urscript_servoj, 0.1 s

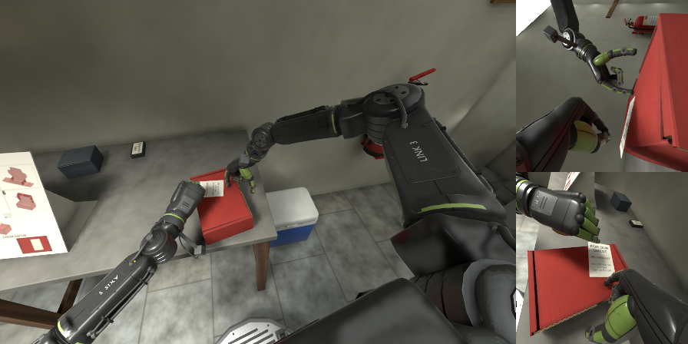R joints 97 35 -124 84 114 -36 -4, 525 -140 94, -25 0 -97, 71 68 -19, 55, tips 15 3 124, 14 101 124, 6 43 75, -10 40 66, -21 39 59. L joints 30 27 -59 99 -41 -23 40, 560 6 118, 87 -10 -49, -25 76 -60, 0, tips 16 -40 125, 17 -51 125, 6 -45 64, -10 -42 57, -22 -41 52. Torso joints 433. Base. Camera 96 -30 624, 65 -26 -72, -38 -93 0
servoj([1.7012, 0.6149, -2.1578, 1.4605, 1.9824, -0.6251, -0.0767]) # right
rq_move(110) # right
set_thumb([0.015, 0.003, 0.124]) # right
set_index([0.014, 0.101, 0.124]) # right
set_middle([0.006, 0.043, 0.075]) # right
set_ring([-0.010, 0.040, 0.066]) # right
set_little([-0.021, 0.039, 0.059]) # right
servoj([0.5213, 0.4726, -1.0257, 1.7271, -0.7084, -0.4092, 0.7030]) # left
rq_move(255) # left
set_thumb([0.016, -0.040, 0.125]) # left
set_index([0.017, -0.051, 0.125]) # left
set_middle([0.006, -0.045, 0.064]) # left
set_ring([-0.010, -0.042, 0.057]) # left
set_little([-0.022, -0.041, 0.052]) # left
set_torso([0.433])
set_base([0.000, 0.000, 0.0000])

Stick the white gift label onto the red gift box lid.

servoj([1.7132, 0.6118, -2.1613, 1.4638, 1.9857, -0.6655, -0.0679]) # right
rq_move(126) # right
set_thumb([0.015, 0.002, 0.124]) # right
set_index([0.013, 0.088, 0.126]) # right
servoj([0.4681, 0.4575, -0.9593, 1.7077, -0.7530, -0.3469, 0.7636]) # left
set_thumb([0.016, -0.047, 0.123]) # left
set_index([0.018, -0.046, 0.124]) # left
set_little([-0.021, -0.041, 0.053]) # left
set_base([0.000, 0.000, -0.0002])
